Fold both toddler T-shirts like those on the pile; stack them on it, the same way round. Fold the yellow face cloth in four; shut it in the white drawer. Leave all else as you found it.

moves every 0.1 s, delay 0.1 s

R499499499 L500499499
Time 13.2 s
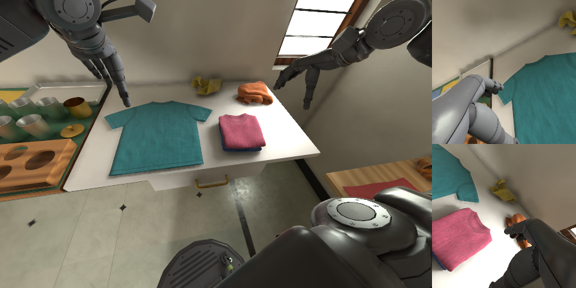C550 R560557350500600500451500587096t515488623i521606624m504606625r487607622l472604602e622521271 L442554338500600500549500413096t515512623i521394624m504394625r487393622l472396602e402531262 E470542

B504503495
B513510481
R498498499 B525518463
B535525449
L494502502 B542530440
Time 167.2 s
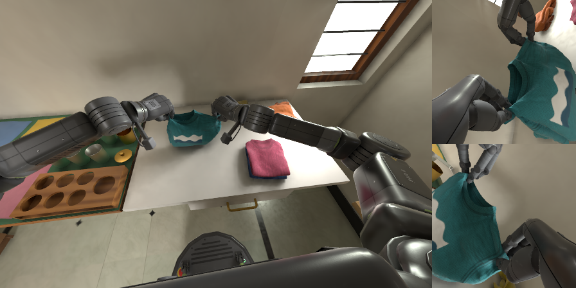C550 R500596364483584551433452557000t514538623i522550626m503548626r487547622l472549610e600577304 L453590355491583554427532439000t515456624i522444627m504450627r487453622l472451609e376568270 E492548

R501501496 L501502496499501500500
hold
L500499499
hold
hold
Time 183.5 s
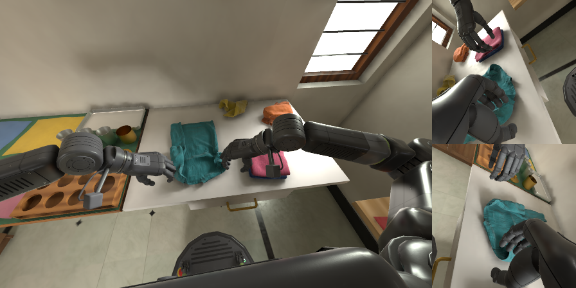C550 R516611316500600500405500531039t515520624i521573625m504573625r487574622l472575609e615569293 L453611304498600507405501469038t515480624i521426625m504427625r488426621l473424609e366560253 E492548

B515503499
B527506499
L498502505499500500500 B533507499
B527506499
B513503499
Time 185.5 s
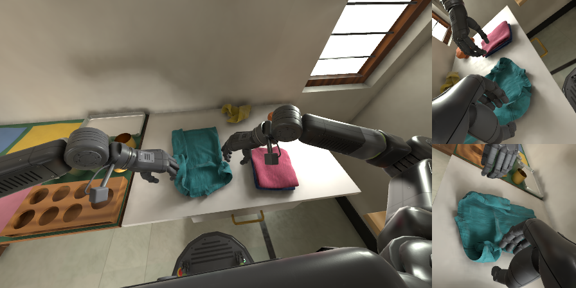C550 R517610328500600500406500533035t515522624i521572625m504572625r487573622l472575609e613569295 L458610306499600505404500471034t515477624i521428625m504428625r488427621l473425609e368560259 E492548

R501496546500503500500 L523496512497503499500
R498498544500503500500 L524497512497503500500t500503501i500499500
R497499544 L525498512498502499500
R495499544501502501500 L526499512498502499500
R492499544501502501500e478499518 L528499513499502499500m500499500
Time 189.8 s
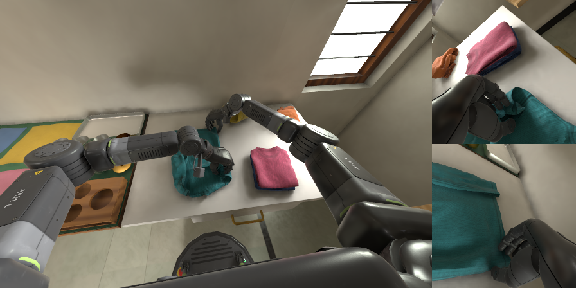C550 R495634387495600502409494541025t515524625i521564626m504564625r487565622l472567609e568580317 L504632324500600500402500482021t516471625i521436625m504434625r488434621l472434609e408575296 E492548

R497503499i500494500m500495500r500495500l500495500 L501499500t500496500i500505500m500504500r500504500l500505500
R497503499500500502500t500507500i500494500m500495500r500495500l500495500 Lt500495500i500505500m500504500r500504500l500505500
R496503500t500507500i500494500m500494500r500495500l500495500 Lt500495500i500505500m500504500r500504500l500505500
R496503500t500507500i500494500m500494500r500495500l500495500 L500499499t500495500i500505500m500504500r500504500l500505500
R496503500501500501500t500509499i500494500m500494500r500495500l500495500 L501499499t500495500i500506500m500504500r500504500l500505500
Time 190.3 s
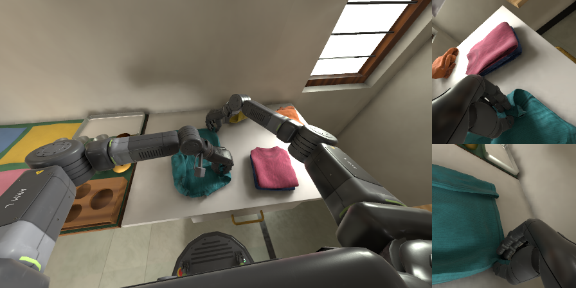C550 R494634387493600503409492541011t515530625i521555626m504556626r487557622l472559609e567581317 L505632325500600500402500482008t515464625i521442626m504440625r488440621l472441609e408575297 E492548

Rt500509499i500493499m500494500r500495500l500495500 Lt500495500i500506500m500505500r500504500l500505500
Rt500509499i500494498m500494499r500495500l500495500 Lt500495499i500506499m500505500r500504500l500505500
Rt500508499m500494499r500495500l500495500 Lt500493500i500507499m500505500r500504500l500505500
Rt500508499r500495500l501495500 Lt500493499i500507498m500505500r500504500l500504500
Rt501512497i499495499m500498499 Lm500505500r500505500
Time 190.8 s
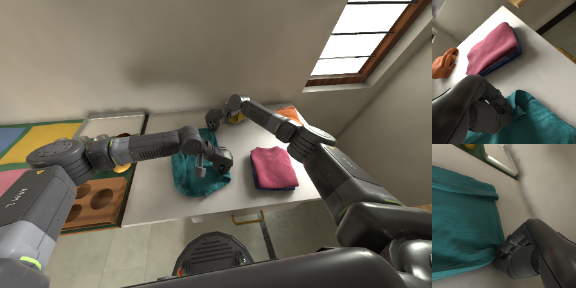C550 R493634387492600504409491541000t514536626i521550625m504549626r487550622l472551609e567581317 L505632324500600500402500482000t514461626i521447626m504446625r488446621l472449609e408575297 E492548

Rt503529488i498486494m501493496 Lt501497499i500503499m500506500r500505500
Rt506543476i497478489m502488493 Li499503499m500506499r500505500
Rt507546472i497475487m502487493 Lt502479493i498511496m500505497r500504500
Ri498474486 Lt505463482i497520491m501508494
Rt507542474 Lt507452472i497527486m501511492
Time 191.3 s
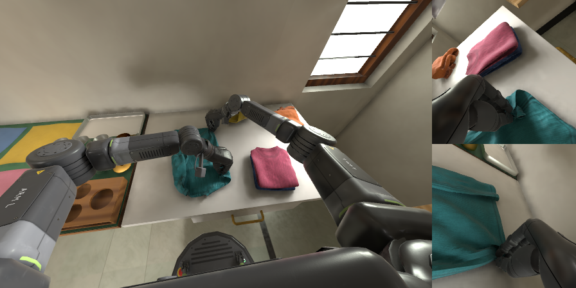C550 R493634387492600504409491541000t515542624i522552626m503547625r487547622l473549609e567581317 L505632324500600500402500482000t514460626i521448626m503450626r488452622l472451609e408575297 E492548

hold
Rm502488493
Rt506542474 Lm497510494
hold
hold
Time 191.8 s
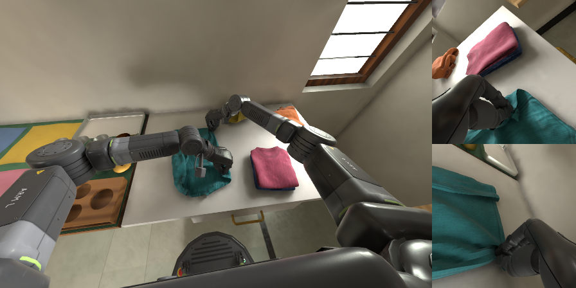C550 R493634387492600504409491541000t515543624i522551626m504548625r487547622l473549609e567581317 L505632324500600500402500482000t515452624i523448626m507451624r488453622l472451609e408575297 E492548

R500500498500499499500m501486492 L499494500500500499500
R499498498 L499486500501500498500
R498494498500498498500t506538475 L497476499501500497500
R496490498501497497500 L494470498501500495500
R494487498502496496500 L492469498501500494500t506461475
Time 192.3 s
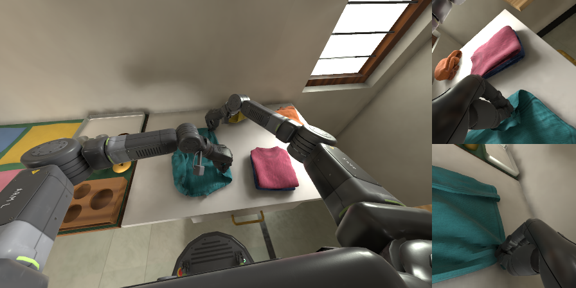C550 R493633387494600504408493539000t515546623i522550625m503548626r487547622l473549609e567580317 L505626324503600500402503482000t515452624i523448626m507452624r488453622l472451609e405572295 E492548

R493487498502496496500 L489473499501500495500e484489494
R492489498502496496500 L487479498501500495500
R490490497502496495500 L483486498501500494500
R488491496502495495500 L477491497501500494500
R486490496502495494500 L470493497501500494500
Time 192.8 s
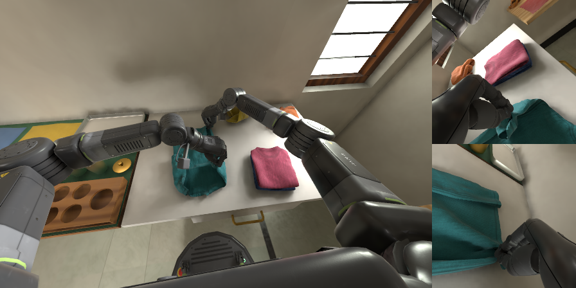C550 R489628386501600507405499532000t515546623i522550625m503549626r487547622l473549609e563576319 L498615324513599503402513483000t515452624i523447627m507452623r488453622l472451609e395570290 E492548

R485493496503495494500 L468495497501500494500
R485496496503495495500 L468498497501500494500
R486498496503495496500 L470504497500500495500
R488500496503495496500 L472509497500500496500
R488502496502494497500 L474514497501500496500
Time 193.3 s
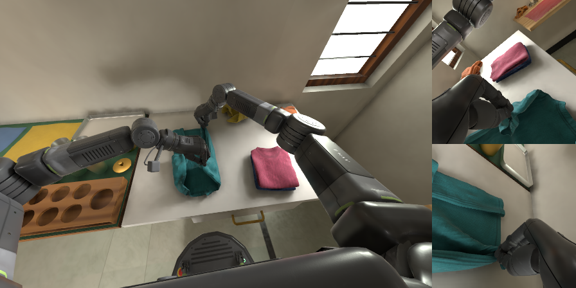C550 R483625385509599512403506524000t515546623i522550625m503549626r487547622l473549609e556573320 L483615323522597504404523483000t515452624i523447627m507452623r488453622l472451609e383573277 E492548

R488503496502494498500 L476518497501500496500
R489504496502495500500 L478520497500500498500e489507482
R490507496502496502500 L481521497499500501500e493504487
R493508497501497503500 L485519498e496503492
R495508497501498504500 L490515498500500502500
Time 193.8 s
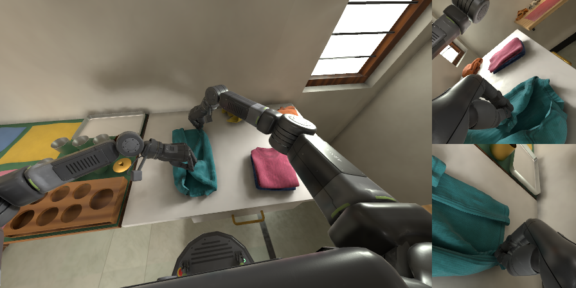C550 R477628384509598516401506515000t515546623i522550625m503549626r487547622l473549609e551575320 L472625322525597504405526483000t515452624i523447627m507452623r488453622l472451609e378577268 E492548

R498505498 L495509499500500502500
hold
L501500499
R501499499500499500500
hold
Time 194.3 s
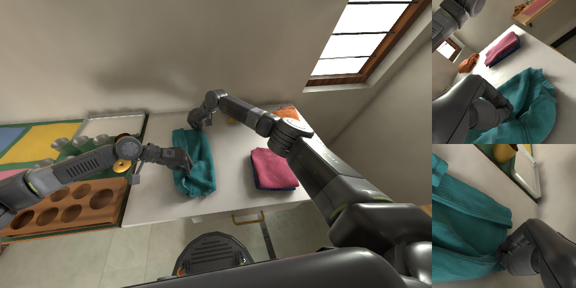C550 R476630383506598517401503514000t515546623i522550625m503549626r487547622l473549609e551576320 L470628322524597504404524483000t515452624i523447627m507452623r488453622l472451609e377577268 E492548

hold
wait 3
R502499499 L502498499
hold
L502499499
hold
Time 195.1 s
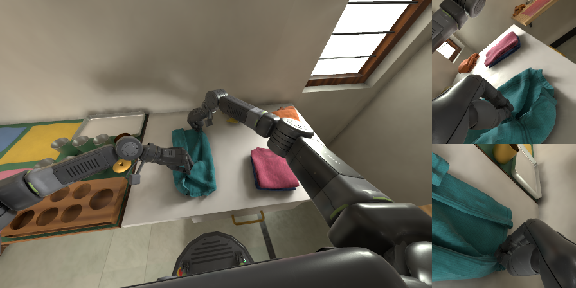C550 R476630383506598517401504513000t515546623i522550625m503549626r487547622l473549609e551576320 L470628322524597504404524483000t515452624i523447627m507452623r488453622l472451609e377577268 E492548

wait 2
R500499498500500501500 L498499499500500501500
R499499498500500502500 L495499499500500502500
R499499499501500503500 L493499499500500502500
R499499499501500503500 L493499499499500502500
L496498499
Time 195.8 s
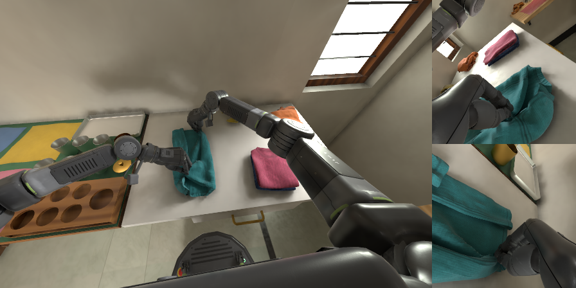C550 R475630383503598517401500514000t515546623i522550625m503549626r487547622l473549609e552577319 L467628321521598504404522483000t515452624i523447627m507452623r488453622l472451609e377576267 E492548

L499498499500500501500
hold
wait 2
Rt506536477i496476487m502487492 Li495527486
Rt504524487i497485493m501494496r500505501l498505501 Lt504474485i496518492m498503498r499494501l499495501
Rt501498499i499505500m500510500r500511500l498513501 Lt501501498i498501498m498491501r500489500l499488501
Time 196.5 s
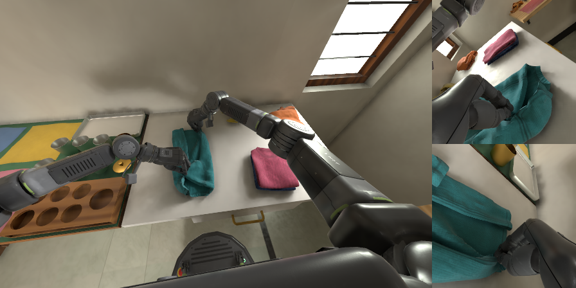C550 R475631383502598517401500514000t515546623i522550626m503549626r487548622l473549609e553578319 L467628321521598503404521483000t515452624i524447627m507452624r488452622l472450609e376576267 E492548

Rt500480501i499518500m501515500r499520500l499521500 Lt500520501i498488499m499483502r499480500l499481501
Rt499475502i498517500m501521501r500516500l500519500 Lt499526502i496483499m499485502r500485500l501483500
Rt500476502i499514500m501516500r501509499l501510499 Lt500533503i497481499m499489502r500491500l501490499
Rt500490501m500508500r501506500l501504499 Lt500517500i498490499m499492500r501494500l501495499
Rt500499500m500501499 Lt500504500i499498500
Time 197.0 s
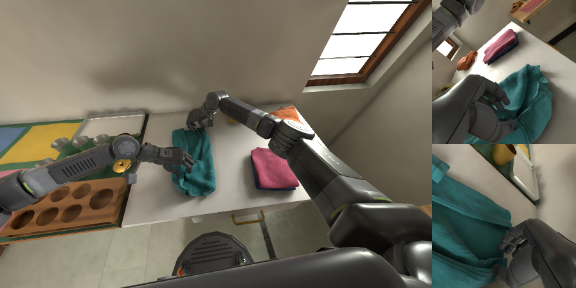C550 R475631383502598517401500513033t515522624i521569626m504571626r488567621l472570609e553578319 L467628321521598503404521483032t515479624i521429625m504435625r487433622l472430609e377576267 E492548

Lt500497500r500497500
Li500502501
hold
hold
hold
R501499499500500501500 L501499499500500503500
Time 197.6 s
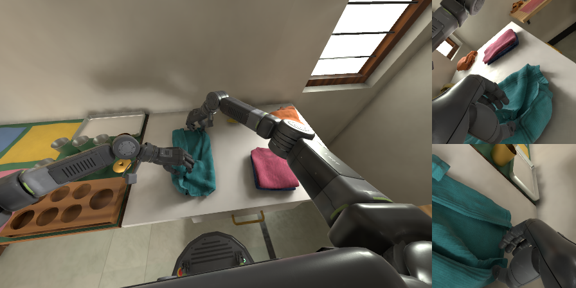C550 R475631383502598517401500513030t515524624i521569626m504570625r488570622l472571609e553578319 L467628321521598503404521483030t515476624i521430626m504431625r487430622l472429609e377576267 E492548

R500499499 L501498500499500505500
R498499499500500503500 L500497500499500507500
R496499498501501503500 L499497499499500509500
R492500497501501503500e498500500 L496496498499499508500
R487499497501501503500 L494496497499499506500
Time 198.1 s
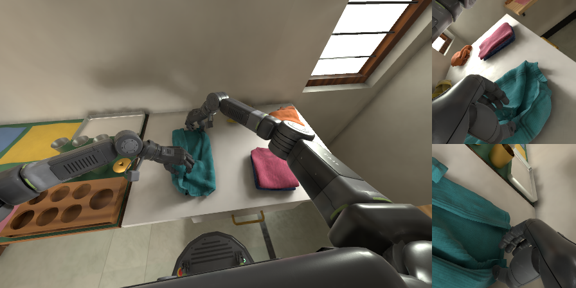C550 R473631383499598518401496514030t515524624i521569626m504570625r488570622l472571609e553578319 L465627321509600502402509482030t515476624i521430626m504431625r487430622l472429609e377573270 E492548

R483498497500501503500 L491495497499498505500
R482498496500502503500 L491495497499498505500
R484498496500502502500 L492495497499499505500
R489498497501502502500 L494495497499499504500
R495497498500502502500 L496494497499498503500
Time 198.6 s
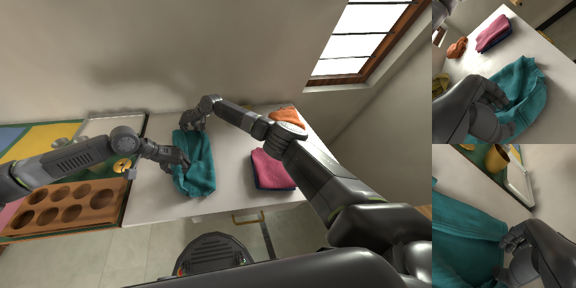C550 R465630382495598518402492517030t515524624i521569626m504570625r488570622l472571609e548579319 L461625320501600500402501479030t515476624i521430626m504431625r487430622l472429609e376570270 E492548

R499497498499502501500 L498493497500497501500
R501494497499502500500 L498492496500496500500
R502492496499502500500 L498492495500496500500
R503489494498502500500 L499491494500496500500
R504488494498502500500 L500490493500496500500
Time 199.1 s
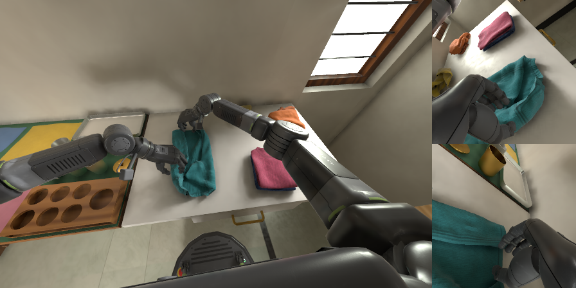C550 R464628380495599516403492521030t515524624i521569626m504570625r488570622l472571609e550578319 L459622318500600500404500473030t515476624i521430626m504431625r487430622l472429609e374568267 E492548

R505486493499502500500 L500489492500496500500
R505485492499502500500 L500489492500496501500
R506483491498502500500 L501489491500496500500
R508482491498502500500 L501488491500496500500
R509480491498502500500 L501487490500496500500
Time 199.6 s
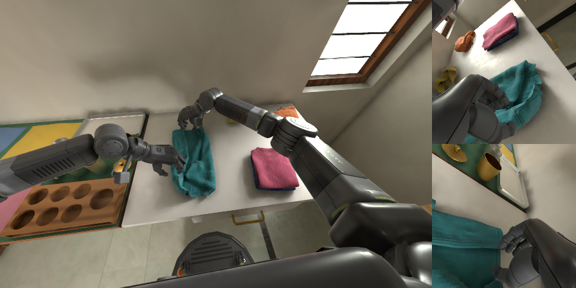C550 R467621377496599514403493524030t515524624i521569626m504570625r488570622l472571609e555575320 L459617315500600500406500466030t515476624i521430626m504431625r487430622l472429609e372565264 E492548

R510479490498502500500e515489502 L502487490500497500500
R509482492499502500500e513490502 L502489491500497500500
R508487493e510493501 L501492493
R505493496499501500500 L501495496
hold
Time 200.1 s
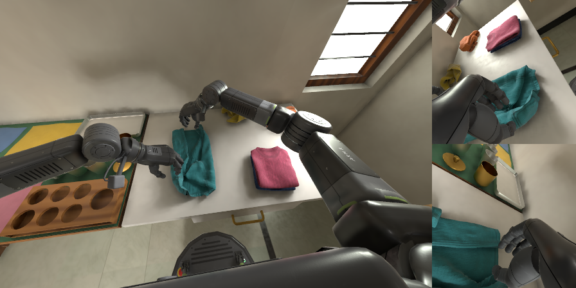C550 R470614373496599512404493527030t515524624i521569626m504570625r488570622l472571609e561572321 L459613311500600500407500463030t515476624i521430626m504431625r487430622l472429609e371564262 E492548

hold
hold
hold
R503498501501499500500t500495500i500505499m500505500r500505500l500506500 L500499504t500506500i500494499m500494500r500494500l501493500
R505498504501497499500 L499499510t500512500i500489499m500488500r500488500l501490500
R508499507500496499500 L498500517500501500500t500515501i500485500m500485501r500487500l501487500
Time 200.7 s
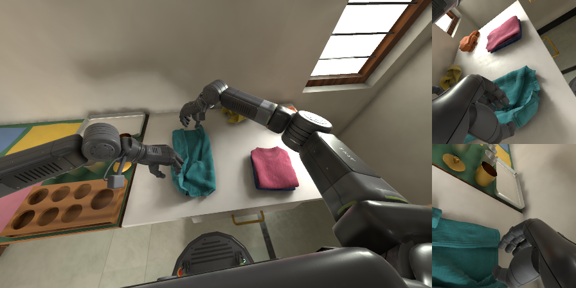C550 R471614374497599512404493527034t515522624i521571625m504572625r488572622l472574609e561571321 L459613312500600500407500463035t515478624i521428625m504428625r487428622l472425610e371564263 E492548

R510500509500495498500i500502500 L497501521501502499500t500511500m500489500r500489500e505499509
R511502509501494498500 L496502523501503499500
R510502509501494497500 L496503522l500497500
R509502509501494497500 L497504521500502499500
R509502509501495498500 L497505521500502499500
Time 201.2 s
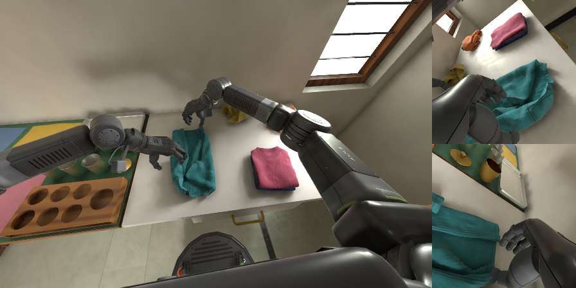C550 R475615378499599513402497517040t515520624i521575625m504575625r488575622l472577609e559571321 L457614323502600500406502466061t515491624i521415626m504415625r487414622l473413609e374564267 E492548

R508503508501495498500 L497506520501502499500
R508505507501495498500 L498506520501502499500
R507508507 L498508519
R507511508 L498511518
R505511506 L499511513
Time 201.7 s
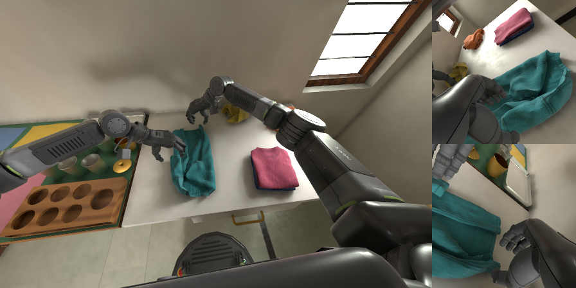C550 R479618383501599514401500510040t515520624i521575625m504575625r488575622l472577609e556572321 L455618333504600501405504469061t515491624i521415626m504415625r487414622l473412609e378568272 E492548

R504508504 L500509509
L500504505
hold
R501499499
hold
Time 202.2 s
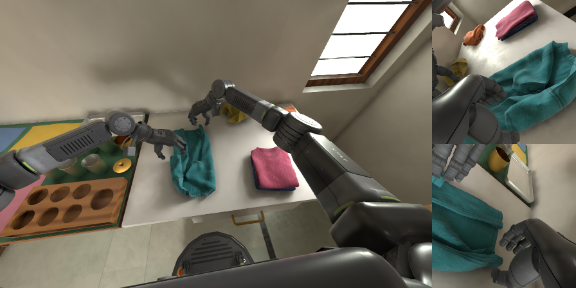C550 R480621385501599514401500510040t515520624i521575625m504575625r488575622l472577609e555573321 L455621337503600501405504469061t515491624i521415626m504415625r487414622l473412610e379569273 E492548

hold
R501501499 L501502499
R501505500 L501505498
R501509500 L500508497501500499500
R500511501 L500510497501500498500
R501513501 L500512497
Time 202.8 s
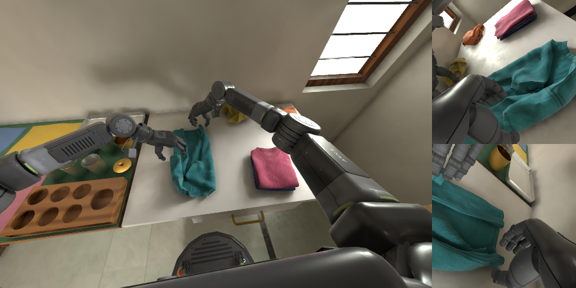C550 R480624385501599514401500510040t515520624i521575625m504575625r488575622l472577609e554574320 L454624337504600501405505469061t515491624i521415626m504415625r487414622l473412610e378571272 E492548

R500512502 L500512498500500499500e500504499
R501510501 L500510498500500499500e500502499
R500507500 L500506498501500499500
R501503500
R501501499 L501501499
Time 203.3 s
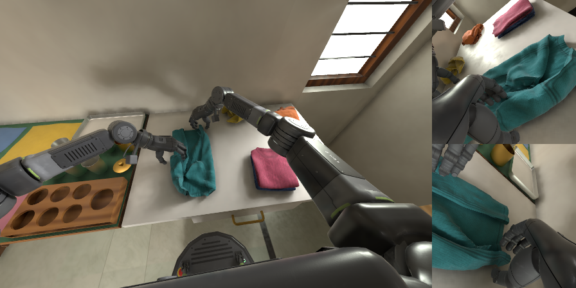C550 R479630386501599514401500510040t515520624i521575625m504575625r488575622l472577609e552576320 L454629336506600502405507469061t515491624i521415626m504415625r487414622l473412610e378572271 E492548

hold
hold
hold
Rt500505500i500496500m500495500r500494500l500494500 Lt500494500i500504500m500505500r500505500l500504500
L502498499
Ri500496500r500494500 Lt500494500i500504500m500505500
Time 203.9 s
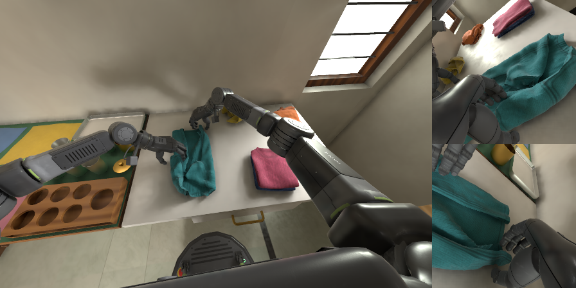C550 R479630386501599514401500510036t515521624i521573625m504572625r488572622l472574609e552576320 L454629336506600502405507469057t515489624i521416626m504417625r487417622l473415610e378573271 E492548

Rt500504500i500496500m500495500r500494500l501495500 Lt500496500i500505500m500505500r500505500l499503500
Rt500503500i500496500m500495500r500494500l500495500 L501499499t500496500i500505500m500505500r500505500l500503500
Rt500503500i500496500r500494500l500495500 Li500505500m500505500r500505500l500503500
Rt500504500i500496500m500495500r500494500l500495500 Lt500496500i500506500m500505500r500506500l500503500
Ri500496500m500495500r500494500l500495500 Li500506500m500505500r500506500l500503500
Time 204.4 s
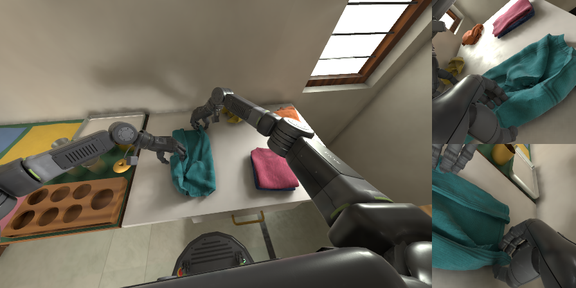C550 R480630386501599514401500510024t515527624i521567625m504565625r488563622l472567609e552576320 L454629336506600502405507469043t515483624i521423626m504425625r487424622l473420610e378573271 E492548

Rt500504500i500496500r500494500l500495500 Lt500497500i500506500m500505500r500506500l500503500
Rt500504500i500496500m500495500r500494499l500495500 Lt500497500i500506500m500505500r500506500l500503500
Rt500504500i500496500m500495500r500494499l500495500 Lt500496500i500506500m500505500r500506500l500503500
Rt500504500i500496500m500495500r500494500l500495500 Lt500496500i500506500m500505500r500506500l500503500
Rt500504500i500496500m500495500r500495500l500495500 Lt500496500i500506500m500505500r500506500l500503500
